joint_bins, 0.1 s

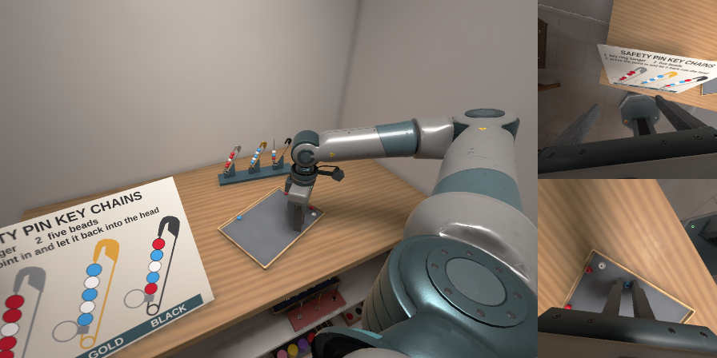R joints 92 90 -106 122 -97 78 11, 400 -515 838, 0 0 -100, -39 92 0, 21. L joints 120 28 -91 104 -61 97 -103, 514 94 1172, 0 0 -100, 0 -100 0, 128. Torso joints 663. Base. Head -48 37. Camera 113 -66 1402, 54 -59 -60, -74 -67 0

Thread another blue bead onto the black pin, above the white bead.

128 128 128 128 128 128 128 23 128 128 128 128 128 128 128 255 128 128 128 128 128 128
